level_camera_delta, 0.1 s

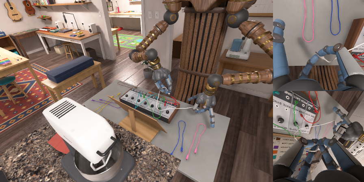R 172 620 821, 37 88 -28, 45 -44 -78, 4, tips 0 -12 178, 11 0 178, 0 12 178, -13 1 179. L 397 782 744, -14 99 3, -95 -13 -29, 5, tips 0 12 163, 134 0 166, 0 -13 163, -135 0 166. Base. Camera 879, -5 59 80, 100 9 0

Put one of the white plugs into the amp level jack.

R453486531498482511496t498538468i454501455m496451454r554498445 L475469508505487509495t500492493i499500501m500513491r500500500 B500500500
